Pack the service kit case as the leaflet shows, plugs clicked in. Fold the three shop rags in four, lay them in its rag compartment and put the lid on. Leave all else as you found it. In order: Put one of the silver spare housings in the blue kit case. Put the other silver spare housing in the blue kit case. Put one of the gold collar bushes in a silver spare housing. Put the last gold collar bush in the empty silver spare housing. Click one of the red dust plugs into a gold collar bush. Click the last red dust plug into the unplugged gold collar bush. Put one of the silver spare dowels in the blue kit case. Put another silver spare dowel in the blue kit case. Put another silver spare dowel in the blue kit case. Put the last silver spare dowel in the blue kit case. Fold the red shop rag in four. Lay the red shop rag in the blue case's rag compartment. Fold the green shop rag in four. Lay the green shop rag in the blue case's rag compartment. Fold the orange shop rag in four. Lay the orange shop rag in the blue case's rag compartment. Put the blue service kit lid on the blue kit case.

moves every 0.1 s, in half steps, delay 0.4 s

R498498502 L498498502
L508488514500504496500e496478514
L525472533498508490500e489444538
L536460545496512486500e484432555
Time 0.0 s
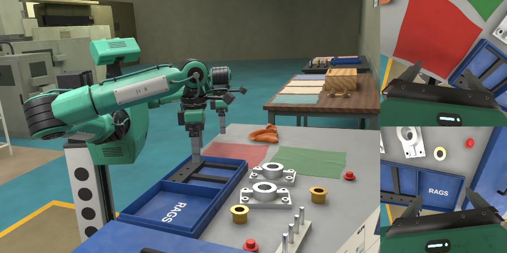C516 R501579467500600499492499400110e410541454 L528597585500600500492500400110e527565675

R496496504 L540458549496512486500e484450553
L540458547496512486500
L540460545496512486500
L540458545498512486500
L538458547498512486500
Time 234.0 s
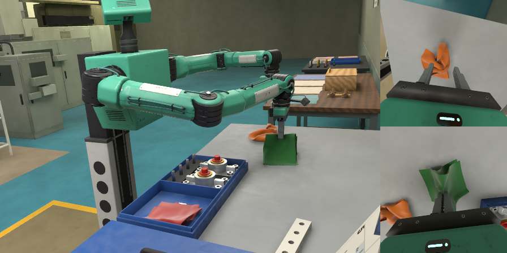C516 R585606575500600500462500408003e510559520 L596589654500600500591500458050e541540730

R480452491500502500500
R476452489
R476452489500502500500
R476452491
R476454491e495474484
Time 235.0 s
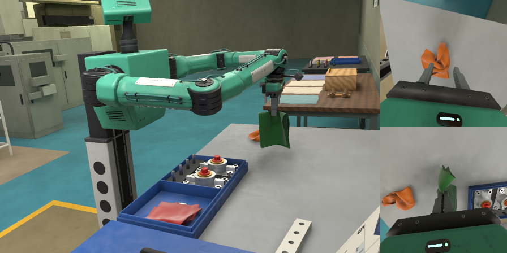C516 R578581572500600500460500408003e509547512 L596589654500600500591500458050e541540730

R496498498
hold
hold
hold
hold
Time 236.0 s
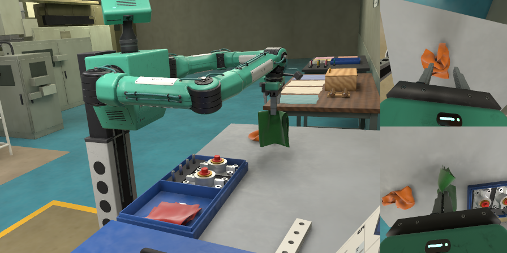C516 R577581572500600500460500408003e509546511 L596589654500600500591500458050e541539730

hold
hold
R465492483502502498500e487482464
R431488468e467478427
R417484459e459490421
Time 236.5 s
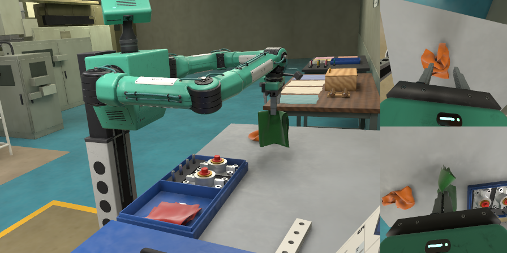C516 R577581572500600500460500408003e509546511 L596589654500600500591500458050e541539730

R417486461504502500500e459484429
R419486463e458480433
R419488463502502502500e456490438
R419488463502502500500e454500442
R419486463502502500500
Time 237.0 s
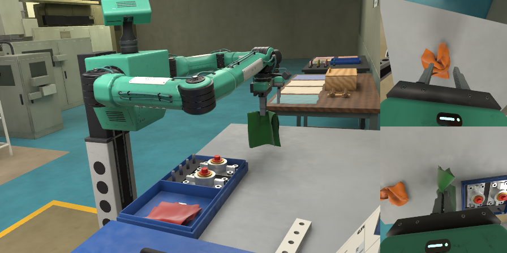C516 R564579565501600501459502409003e503543499 L595589654500600500591500458050e541540730

R417486463502502500500
R419488463502502500500
R422488459502502500500
R426492455504502500500
R434496450506500500500
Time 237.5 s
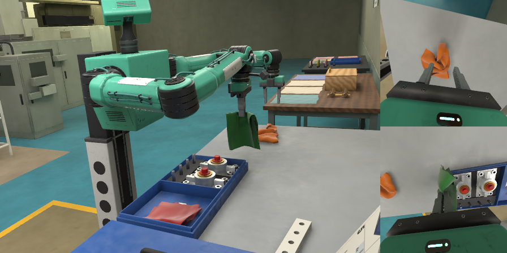C516 R542577555502600503458504409003e489541480 L596589654500600500591500458050e541540730

R440498448506500500500
R446500446506500498500
R448502444506500496500
R448504444506500498500
R448502444508500498500
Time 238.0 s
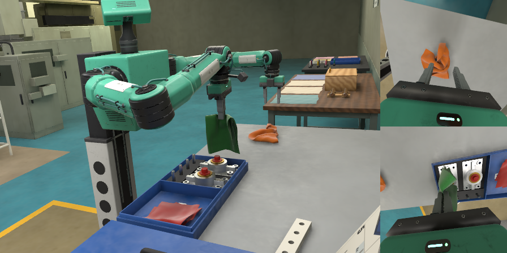C516 R523575543503600507457508410003e473542466 L596589654500600500591500458050e541540730

R448504444508500498500e403500467
R450504442506500498500e401498471
R450504444506500498500
R452506448506500498500
R460512453506500496500
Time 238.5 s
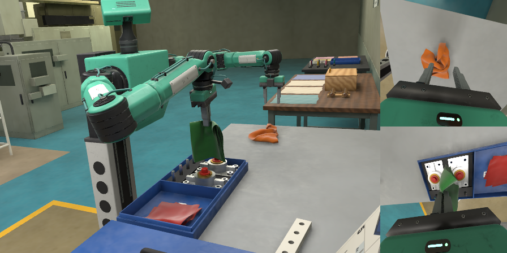C516 R509576528506599513457515411003e449546454 L596589654500600500591500458050e541540730

R469520461506500496500
R477524469506500498500
R483526475506502498500
R487530476506502498500
R487532476506500498500
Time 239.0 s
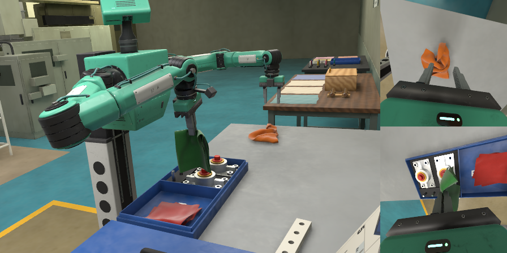C516 R498579514509598519458521412003e422546449 L596589654500600500591500458050e541540730

R487532476506500496500
R487532476506500496500
R487532478506500496500
R487532478506500498500
R487532476506500498500
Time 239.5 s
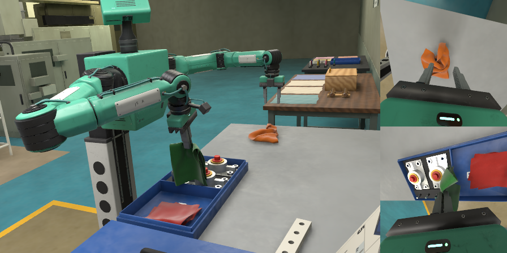C516 R494587507511596525458527413003e408547449 L596589654500600500591500458050e541540730

R487528478504500496500
R492518486502500498500
hold
hold
R498498502
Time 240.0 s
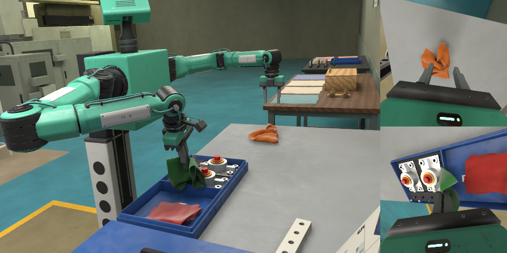C516 R491596500514594530459533415003e397547450 L596589654500600500591500458050e541540730

hold
hold
hold
R498498502
hold
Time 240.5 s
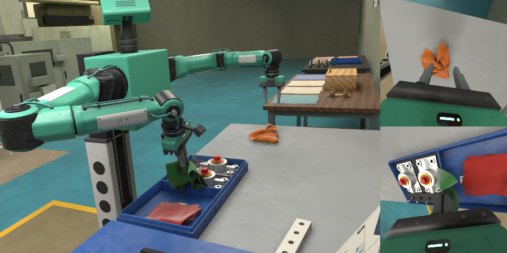C516 R490598499514594531459534415003e395547451 L596589654500600500591500458050e542540730

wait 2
R492508490502500500500
R487518478
R485522475502500498500
R485520475
R485520475502502498500
R487520474
R487522474
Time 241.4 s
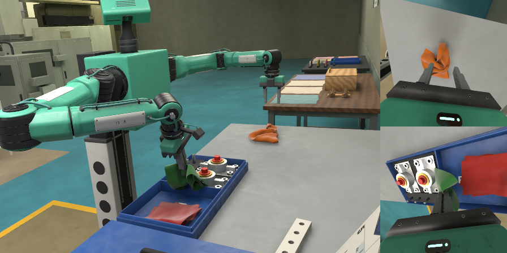C516 R489600497514594532459535416003e392546451 L596589654500600500591500458050e542540730

R487522474502500500500
R485520475
R485520475502500498500
R485520475
R485518475
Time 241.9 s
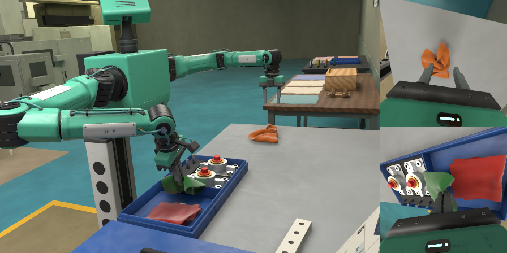C516 R486606490515593533459536416003e386544453 L595589654500600500591500458050e542540730

R485518473
R485520473
R485520475
R485520475
R485518475
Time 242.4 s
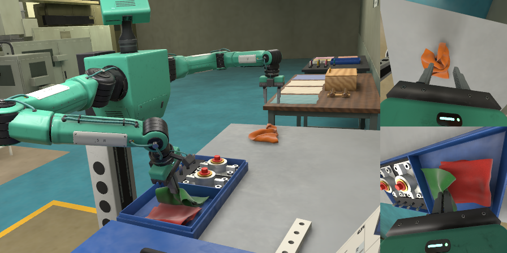C516 R482612482516593534460538417003e382543454 L595589654500600500591500458050e542540730

R485516473
R487512474
R487510476
R487508476
R487506478
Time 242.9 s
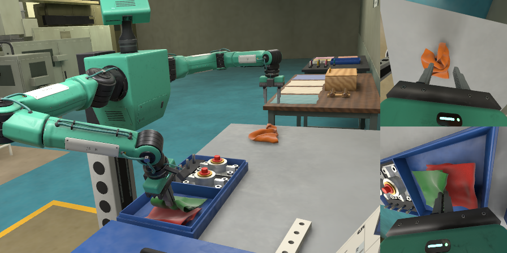C516 R479618475516593534459538417003e380542455 L596589654500600500591500458050e542540730

R492502488
R496500498
hold
hold
hold
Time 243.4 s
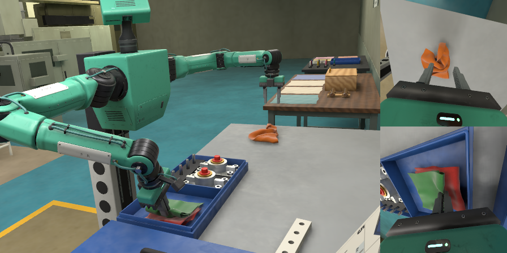C516 R476621468516593534459538417003e378541456 L595589654500600500591500458050e542540730

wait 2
R500498500500500500514
R500498500500500500508
R498498502
hold
R498498502500500500510
hold
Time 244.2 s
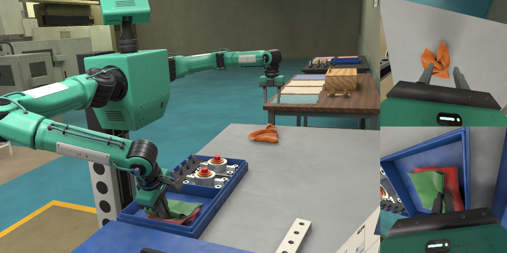C516 R475621467516593534459538417017e378541456 L595589654500600500591500458050e542540730

hold
hold
hold
R496486496
R494468490
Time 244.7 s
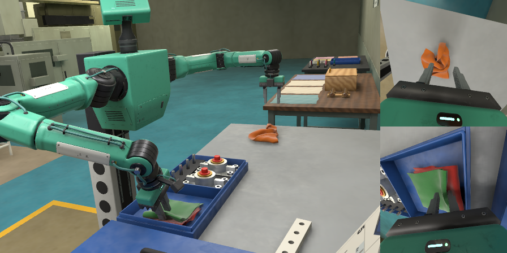C516 R475621467516593534459538417022e378541456 L595589654500600500591500458050e542540730

R494456488
R496452490500500500504
R506450502494494502500
R523444517486486504504
R537440531482482507500
R543438536480480507503
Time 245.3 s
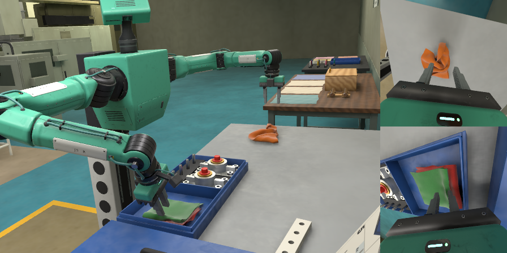C516 R475616465516593534459538417022e377539456 L595589653500600500591500458050e542540730

R545440540480480507500
R545440540480480507500
R533454529486486504500
R512480514494494502500
hold
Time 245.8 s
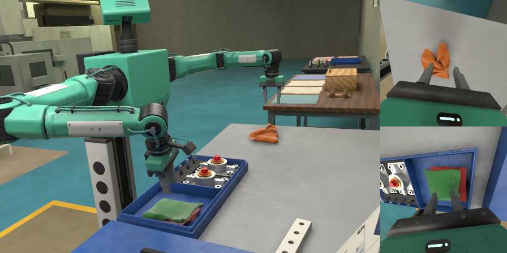C516 R482600470508597524469525408033e384543454 L596589654500600500591500458050e542540730

R496500500
hold
hold
hold
R500500502
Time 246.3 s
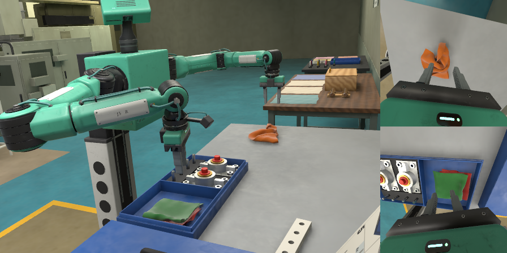C516 R489591476503599514478514403033e396547451 L596589654500600500591500458050e542540730

hold
hold
L496500502500502500503
L490506502500514500500
L484514503500526500493
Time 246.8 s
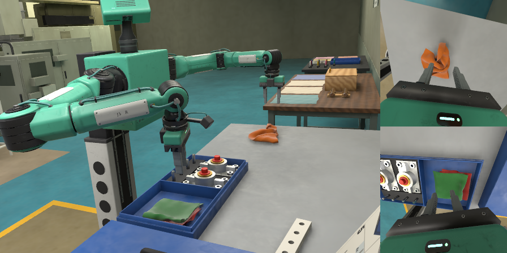C516 R489592476503599514478514403033e396547451 L596589654500600500591500458050e541540730

L482518505500530500500
L480518505500532500497
L480516503500532500500
L480516503500530500500
L480516505500530500500
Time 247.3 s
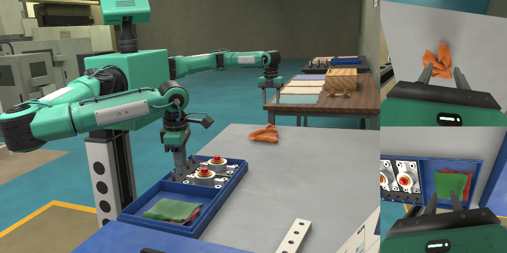C516 R489592476503599514478514404033e396547451 L594591654500600500586500449048e541540731

L480518505500532500496
L480518503500532500500
L480516503498530500500
L480516505498530500500
L480518505500532500496
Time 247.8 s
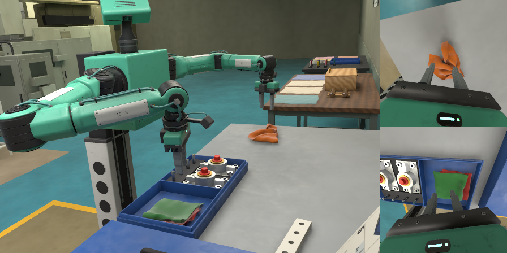C516 R489592476503599514478514404033e396547451 L589596655500600500567500426045e538542733

L480518503500532500500
L480516503500530500500
L480516505500530500500
L482518503500530500497
L482526503500530500507e498500502
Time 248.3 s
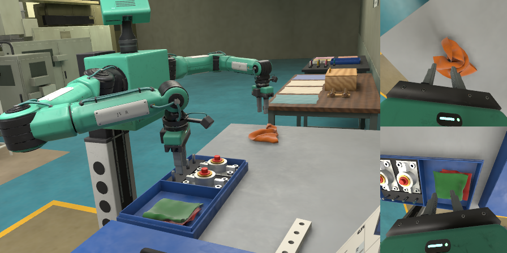C516 R489592476503599514478514404033e396547451 L584601655500600500542500409037e536543736

L480532505500530500500e498502500
L480540505500530500500e498506500
L482542503500526500500e500506500
Re500496498 L490526502500514500500
L496506502500504500500
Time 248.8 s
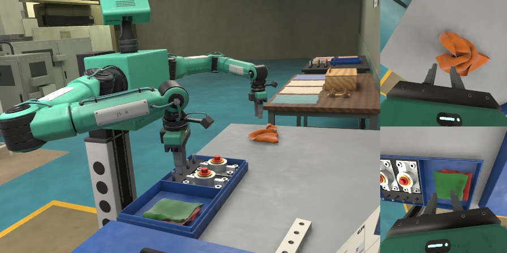C516 R489592476503599514478514404033e396547451 L579607656500600500514500401034e534543737

L498498502
hold
hold
hold
hold
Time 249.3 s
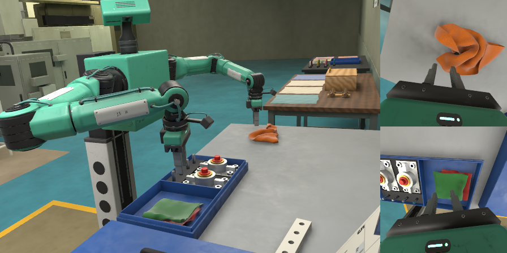C516 R489592476503599514478514403033e396546450 L576615656500600500495500400034e533545738

L500500502
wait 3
L498514502
L498530502
L498536502
L496536502
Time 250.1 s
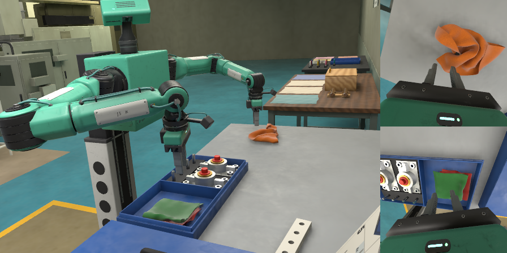C516 R489592476503599514478514404033e396546450 L576615657500600500495500400034e533545738

L496530502
L498520500
L498516500
L498514500
L498512500
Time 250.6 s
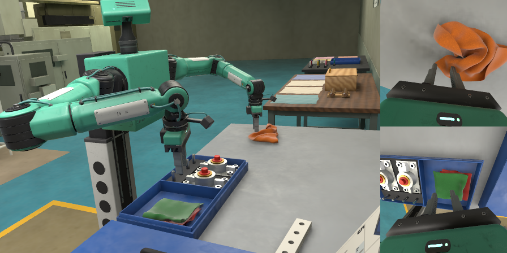C516 R489592476503599514478514404033e396546450 L576624657500600500495500400034e534547737

L498512502
hold
hold
hold
L498506502500500500494
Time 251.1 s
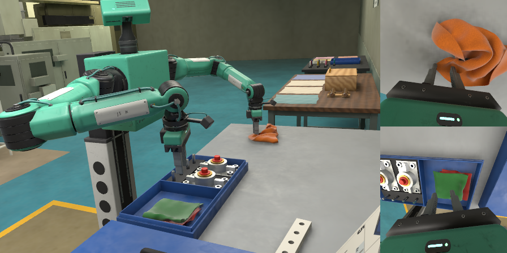C516 R489592476503599514478514404033e396546450 L576628657500600500495500400034e534548737

hold
hold
hold
L498506502500500502495
hold
L498506504500500500495
